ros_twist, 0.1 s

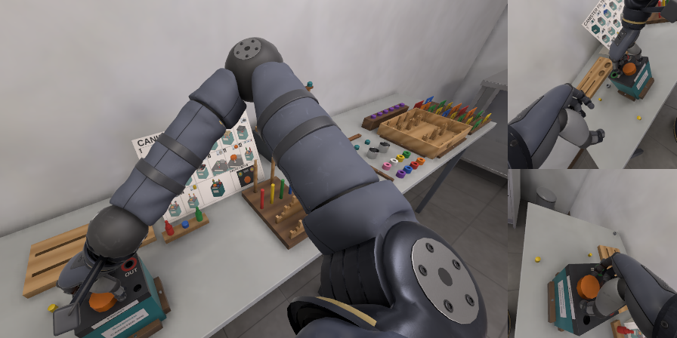R 442 -6 172, -1 -1 -100, 78 63 -1, 33, tips 14 13 124, 15 79 125, 6 43 69, -10 41 61, -22 40 54. L 420 199 292, 0 0 -100, -76 65 0, 28, tips 15 -17 124, 15 -77 125, 7 -44 74, -10 -40 66, -21 -39 59. Base. Head -49 39. Camera 107 -66 629, 51 -58 -63, -75 -66 0

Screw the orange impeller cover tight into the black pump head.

right_twist: {linear: {x: 0.001, y: 0.003, z: 0.007}, angular: {x: -0.01, y: -0.06, z: 0.90}}
right_gripper: {position: 0.033}
right_thumb: {thumb_x: 0.000, thumb_y: 0.000, thumb_z: 0.000}
right_index: {index_x: 0.000, index_y: 0.000, index_z: 0.000}
right_middle: {middle_x: 0.000, middle_y: 0.000, middle_z: 0.000}
right_ring: {ring_x: 0.000, ring_y: 0.000, ring_z: 0.000}
right_little: {little_x: 0.003, little_y: 0.002, little_z: 0.022}
left_twist: {linear: {x: 0.000, y: 0.000, z: 0.000}, angular: {x: 0.00, y: 0.00, z: 0.00}}
left_gripper: {position: 0.028}
left_thumb: {thumb_x: 0.000, thumb_y: 0.000, thumb_z: 0.000}
left_index: {index_x: 0.000, index_y: 0.000, index_z: 0.000}
left_middle: {middle_x: 0.000, middle_y: 0.000, middle_z: 0.000}
left_ring: {ring_x: 0.000, ring_y: 0.000, ring_z: 0.000}
left_little: {little_x: 0.000, little_y: 0.000, little_z: 0.000}
cmd_vel: {linear: {x: 0.000, y: 0.000}, angular: {z: 0.00}}
head: {pan: 0.00, tilt: 0.00}
